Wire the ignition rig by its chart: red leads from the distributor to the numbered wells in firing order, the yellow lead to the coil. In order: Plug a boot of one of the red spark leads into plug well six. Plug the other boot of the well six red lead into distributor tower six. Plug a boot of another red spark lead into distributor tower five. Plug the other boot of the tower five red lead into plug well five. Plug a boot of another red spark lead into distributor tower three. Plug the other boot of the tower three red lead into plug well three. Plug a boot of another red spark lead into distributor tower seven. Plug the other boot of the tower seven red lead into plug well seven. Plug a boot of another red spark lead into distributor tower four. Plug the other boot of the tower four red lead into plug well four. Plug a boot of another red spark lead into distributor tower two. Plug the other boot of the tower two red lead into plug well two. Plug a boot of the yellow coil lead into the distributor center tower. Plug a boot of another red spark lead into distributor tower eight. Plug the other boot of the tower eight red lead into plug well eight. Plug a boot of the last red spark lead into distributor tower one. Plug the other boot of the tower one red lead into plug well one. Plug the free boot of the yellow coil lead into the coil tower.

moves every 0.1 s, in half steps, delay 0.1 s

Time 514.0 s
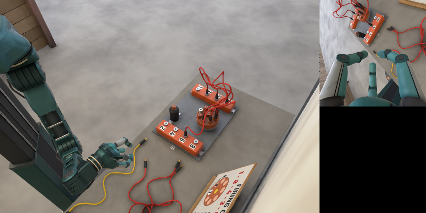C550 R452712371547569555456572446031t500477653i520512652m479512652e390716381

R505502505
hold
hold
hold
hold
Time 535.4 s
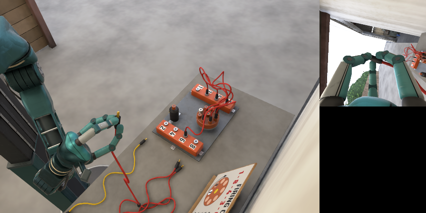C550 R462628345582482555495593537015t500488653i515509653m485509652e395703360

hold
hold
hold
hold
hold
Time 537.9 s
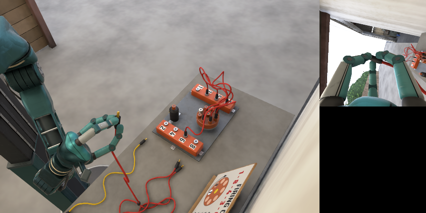C550 R462628345582482555495593537015t500488653i515509653m485509652e395703360

hold
hold
hold
hold
hold
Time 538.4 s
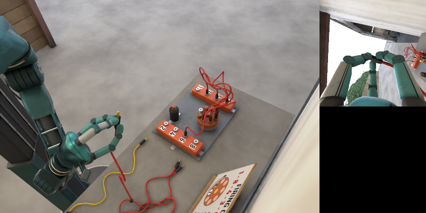C550 R462628345582482555495593537015t500488653i515509653m485509652e395703360

hold
hold
hold
hold
hold
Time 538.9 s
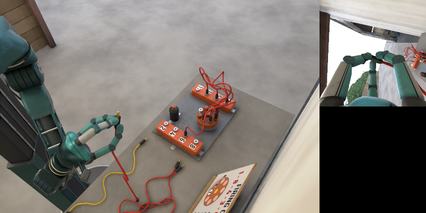C550 R462628345582482555495593537015t500488653i515509653m485509652e395703360

hold
hold
hold
hold
hold
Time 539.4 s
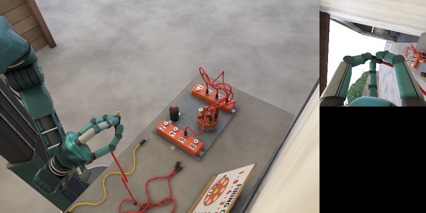C550 R462628345582482555495593537015t500488653i515509653m485509652e395703360

hold
hold
hold
hold
hold
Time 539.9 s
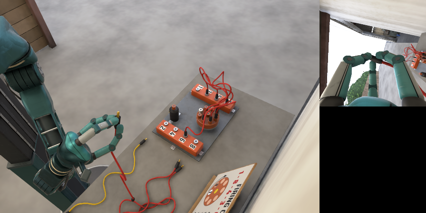C550 R462628345582482555495593537015t500488653i515509653m485509652e395703360

hold
hold
hold
hold
hold
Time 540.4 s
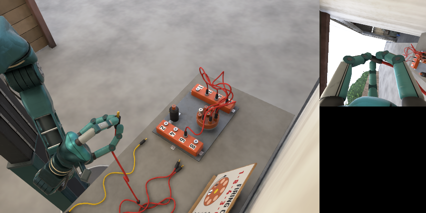C550 R462628345582482555495593537015t500488653i515509653m485509652e395703360

hold
hold
hold
hold
hold
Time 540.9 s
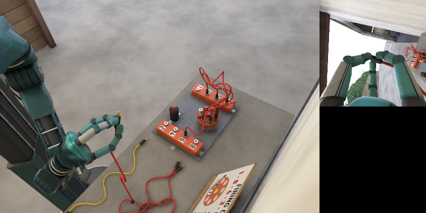C550 R462628345582482555495593537015t500488653i515509653m485509652e395703360

hold
hold
hold
hold
hold
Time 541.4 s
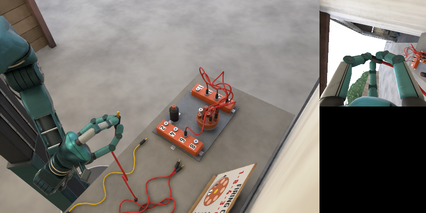C550 R462628345582482555495593537015t500488653i515509653m485509652e395703360

hold
hold
hold
hold
hold
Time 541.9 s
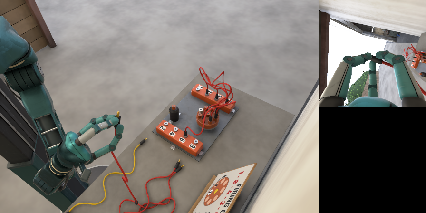C550 R462628345582482555495593537015t500488653i515509653m485509652e395703360

hold
hold
hold
hold
hold
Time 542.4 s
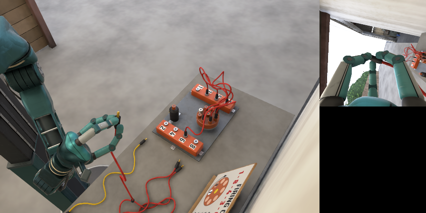C550 R462628345582482555495593537015t500488653i515509653m485509652e395703360

hold
hold
hold
hold
hold
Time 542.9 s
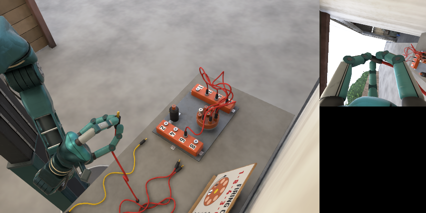C550 R462628345581482555495593537015t500488653i515509653m485509652e395703360

hold
hold
hold
hold
hold
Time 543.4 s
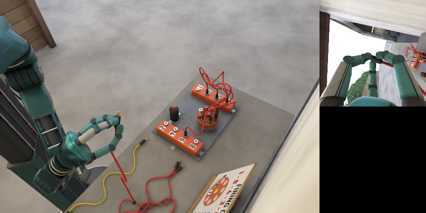C550 R462628345582482555495593537015t500488653i515509653m485509652e395703360

hold
hold
hold
hold
hold
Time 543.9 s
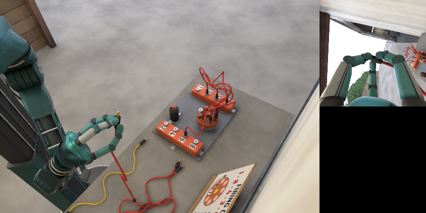C550 R462628345582482555495593537015t500488653i515509653m485509652e395703360

hold
hold
hold
hold
hold
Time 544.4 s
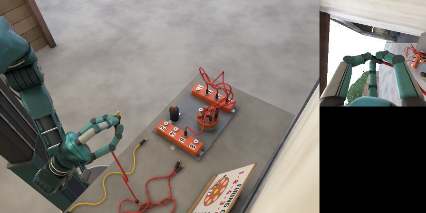C550 R462628345582482555495593537015t500488653i515509653m485509652e395703360

hold
hold
hold
hold
hold
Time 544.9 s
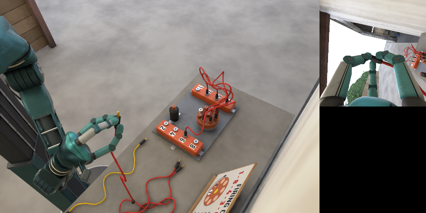C550 R462628345582482555495593537015t500488653i515509653m485509652e395703360

hold
hold
hold
hold
hold
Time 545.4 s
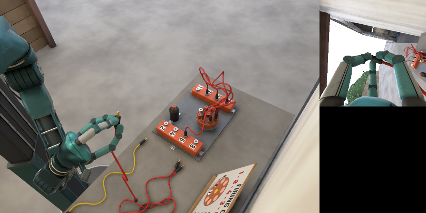C550 R462628345582482555495593537015t500488653i515509653m485509652e395703360

hold
hold
hold
hold
hold
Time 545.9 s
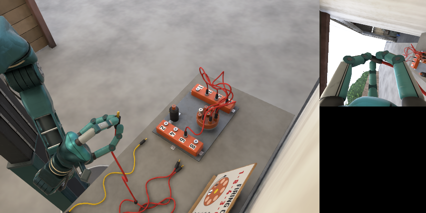C550 R462628345582482555495593537015t500488653i515509653m485509652e395703360

hold
hold
hold
hold
hold
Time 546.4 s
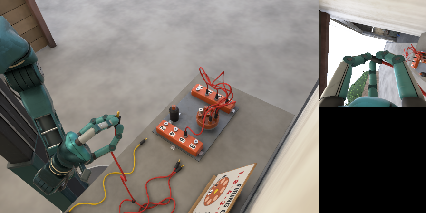C550 R462628345582482555495593537015t500488653i515509653m485509652e395703360

hold
hold
hold
hold
hold
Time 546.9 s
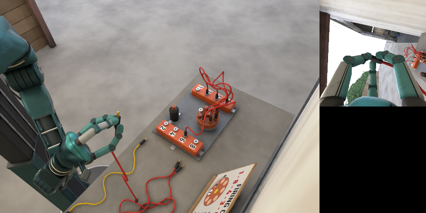C550 R462628345582482555495593537015t500488653i515509653m485509652e395703360

hold
hold
hold
R493504515
R487508528
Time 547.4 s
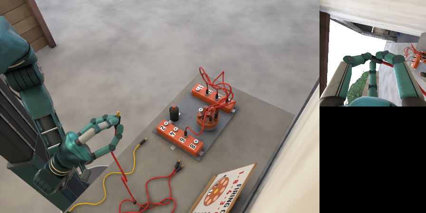C550 R462628345582482555495593537015t500488653i515509653m485509652e395703360

R484512534
R483512536
R484512534
R485510534500498498500
R485510534
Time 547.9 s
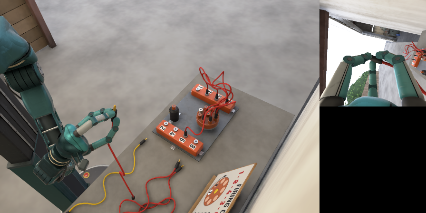C550 R458631354582482555495593537015t500488653i515509653m485509652e393708366

R485512534498500498500
R484512534498500498500
R484510534
R484510534500498498500
R484512534
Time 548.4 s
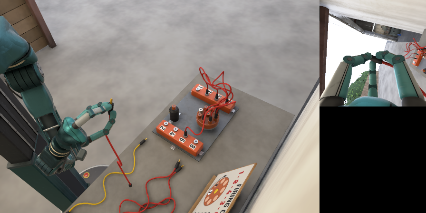C550 R453634363581481555497593537015t500488653i515509653m485509652e389713374

R485512534
R486514532
R490528521500500502500
R497542507501500504500
R502554502501500504500
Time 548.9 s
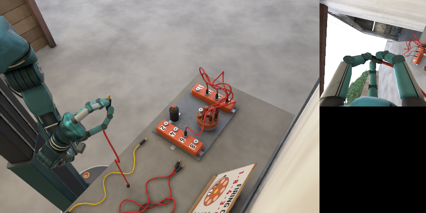C550 R450639370581481555497593537015t500488653i515509653m485509652e386717382

R506556503499500504500
R516558513495500505500
R524558523489500506500
R535558533484500509500
R546558539481500515500
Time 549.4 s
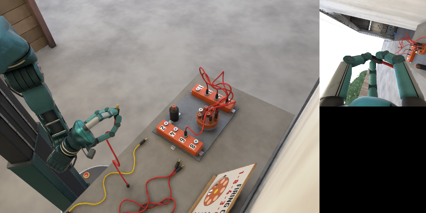C550 R454654373582487556493594533015t500488653i515509653m485509652e382720392

R551554544479500516500
R549550544479500514500
R531532528
R510512510495500503500
hold
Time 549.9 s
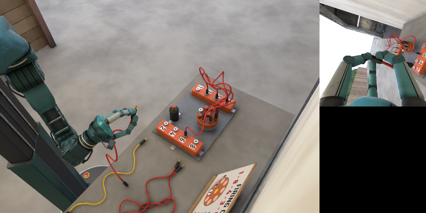C550 R465666383582504557483597519015t500488653i515509653m485509652e383721396

hold
hold
hold
hold
hold
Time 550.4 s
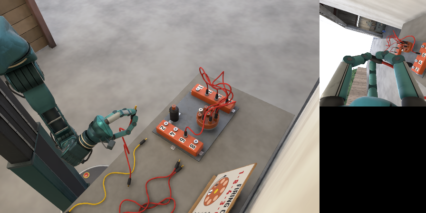C550 R464666383582504556482597518015t500488653i515509653m485509652e383721396

hold
hold
hold
hold
hold
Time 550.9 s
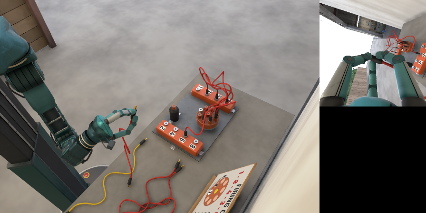C550 R464666383582504556483597519015t500488653i515509653m485509652e383721396

hold
hold
hold
hold
hold
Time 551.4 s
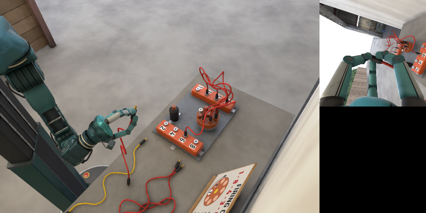C550 R464666383582504556482597519015t500488653i515509653m485509652e383721396

hold
hold
hold
hold
hold
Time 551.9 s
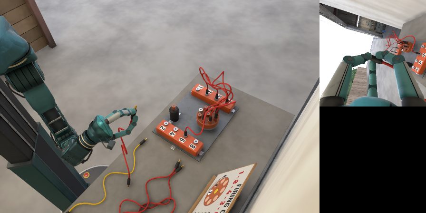C550 R464666383582504556482597519015t500488653i515509653m485509652e383721396

hold
hold
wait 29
B500500501
R500500498 B500500502
B500500504
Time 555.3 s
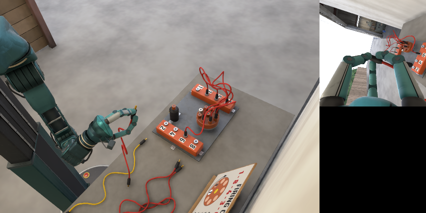C550 R464666383582504557482597518015t500488653i515509653m485509652e383721396

R499500496500502500500 B500500506
R499500496 B500500507
R497498493500502500500 B500500508
R498498491500502500500 B500500509
R498500489500502500500 B500500511
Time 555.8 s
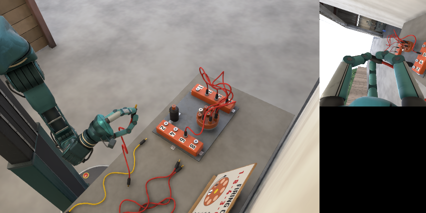C550 R465666384582504557482597518015t500488653i515509653m485509652e383721396

R496500487500504500500 B500500512
R497500485500504500500 B500500513
R495500483500504500500 B500500514
R495500481500506500500 B500500515
R496500479500506500500 B500500516
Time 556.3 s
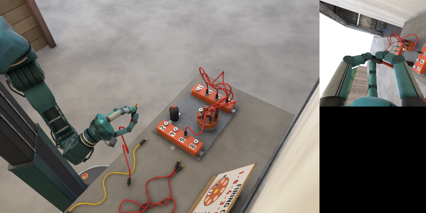C550 R465666385581504558482597518015t500488653i515509653m485509652e383721397

R496500477500506500500 B500500518
R496500477500506500500 B500500519
R495500475500506500500 B500500519
R493500472500508500500 B500500520
R493498472500508500500 B500500521
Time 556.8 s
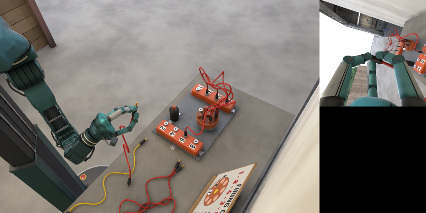C550 R465666386581504559482597518015t500488653i515509653m485509652e383721398

R493498470500508500500 B500500522
R493500470500508500500 B500500523
R494500468500508500500 B500500523
R492500466500508500500 B500500524
R493500464500510500500 B500500524
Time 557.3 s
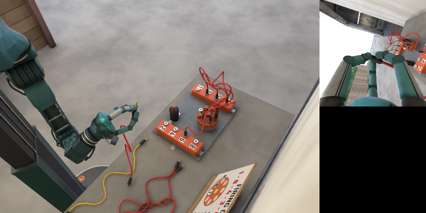C550 R465666387580504560482597518015t500488653i515509653m485509652e384720398

R492500466500510500500 B500500525
R492500466500510500500 B500500525
R493500464500510500500 B500500525
R493500462500510500500 B500500526
R491500462500510500500 B500500526
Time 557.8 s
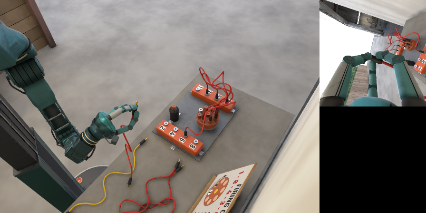C550 R465666387580504560482597518015t500488653i515509653m485509652e384720399

R491500462500510500500 B500500526
R491500462500510500500 B500500525
R493498462500510500500 B500500526
R493500462500510500500 B500500525
R493500462500510502500 B500500525
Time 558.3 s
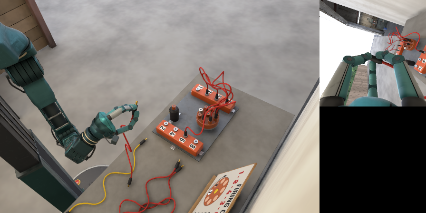C550 R465666388580503560482597518015t500488653i515509653m485509652e384720399

R491500462500512502500 B500500525
R491500462500510500500 B500500525
R491500464500510500500 B500500524
R493500464500510500500 B500500523
R493500464500510500500 B500500523
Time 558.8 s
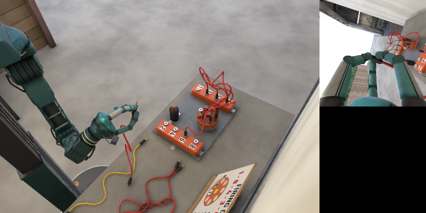C550 R465666387580504560481597518015t500488653i515509653m485509652e383719399

R492500466500510500500 B500500523
R494500466498510500500 B500500522
R494500466500508500500 B500500521
R492500466500508500500 B500500520
R492500468500508500500 B500500519
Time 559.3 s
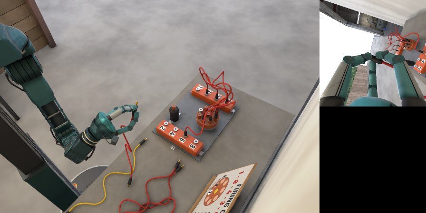C550 R465666387580504560482597518015t500488653i515509653m485509652e383719399

R493498470500508500500 B500500518
R495498473500508500500 B500500517
R495500473500508500500 B500500516
R495500475500508500500 B500500514
R494500477500506500500 B500500513
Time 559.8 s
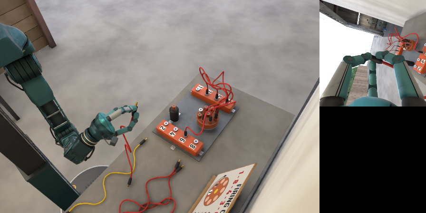C550 R465666386581504559482597518015t500488653i515509653m485509652e383718399

R494500477500506500500 B500500512
R496500479500506500500 B500500512
R495500483 B500500510
R497500485500504500500 B500500509
R497500485500504500500 B500500507
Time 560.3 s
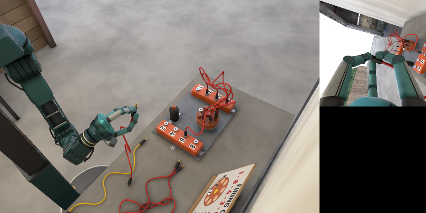C550 R465666385581504559482597519015t500488653i515509653m485509652e383718399

R497500485500504500500 B500500506
R496500487500504500500 B500500504
R498500491 B500500503
R499500494
R499498494500502500500
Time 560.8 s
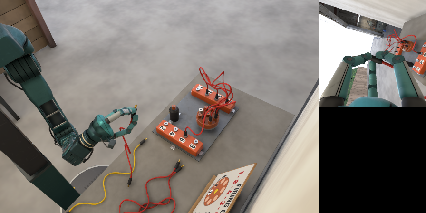C550 R465666384582504557482597519015t500488653i515509653m485509652e382718399

R497498495 B501500498
R494500497 B503500496
R494500497 B504500494
R496500499498498500500 B505500492
R496500501 B506500490
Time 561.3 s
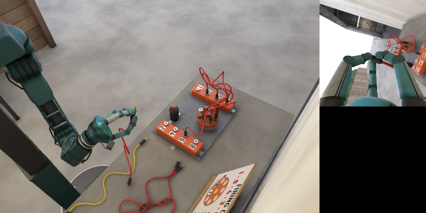C550 R464666382583504556483597519015t500488653i515509653m485509652e383718399

R494500501500496500500 B507500488
R492500500 B508500486
R491500502500496500500 B509500484
R491500506500494500500 B510500483
R490500508500492502500 B510500482
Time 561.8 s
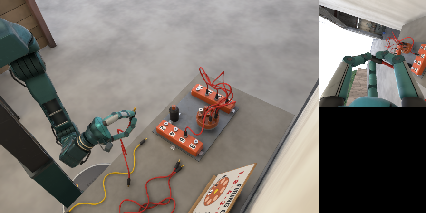C550 R463666380584504554483597519015t500488653i515509653m485509652e385718400

R490500508500492500500 B511500480
R490500508500492500500 B513500479
R490500508500492500500 B514500478
R490498512500492500500 B514499477
R489500514500492500500 B514499476
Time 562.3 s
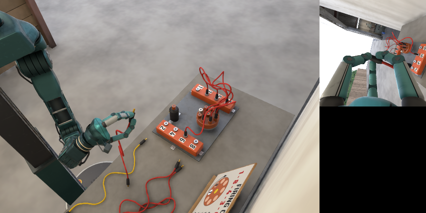C550 R463666379584504554483597519015t500488653i515509653m485509652e388718402

R487500514500490500500 B514499476
R487500514500490500500 B514499476
R489500514500490500500 B514499476
R489500516500490500500 B515499476
R489500516500488500500 B515499476
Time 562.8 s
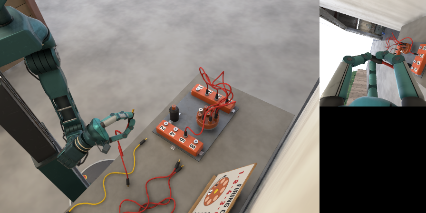C550 R462666379584504554483597520015t500488653i515509653m485509652e392718404

R491500517500488500500 B515499476
R491500517500490500500 B514499477
R489498514500490500500 B514499477
R489498514500490500500 B513499478
R491500515500490500500 B513499479
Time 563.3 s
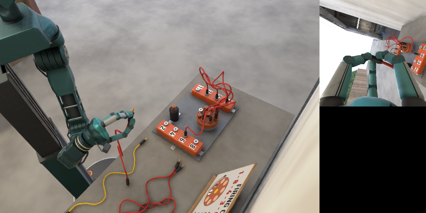C550 R462666380584504554483597519015t500488653i515509653m485509652e397717405

R493500517500490500500 B512500480
R493500517500490500500 B511500481
R493500515500492500500 B510500482
R494500511500492500500 B510500483
R494500511500492500500 B509500485
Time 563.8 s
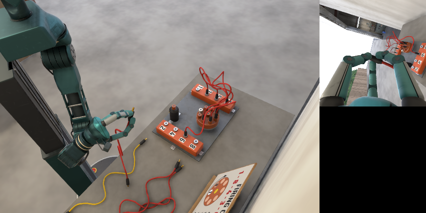C550 R462666381583503555483597519015t500488653i515509653m485509652e401717407

R496500511500494500500 B508500486
R498500512500494500500 B507500488
R498500510500494500500 B506500490
R500498510 B504500493
R500500508500496502500 B503500494
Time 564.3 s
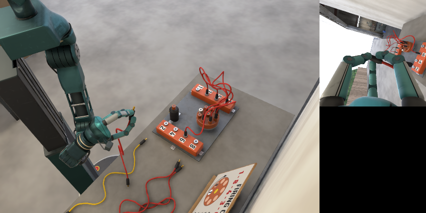C550 R463666382583503556483597519015t500488653i515509653m485509652e404717408

R501500506
R501500504500496500500
R503500505
R501500504
hold
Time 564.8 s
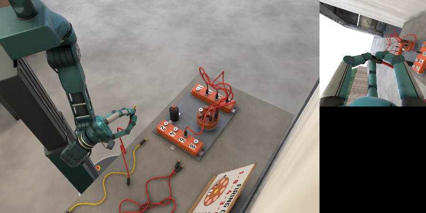C550 R464666383582504558482597519015t500488653i515509653m485509652e405717408

hold
hold
hold
hold
R502502502491498502500
R505504507483498505500
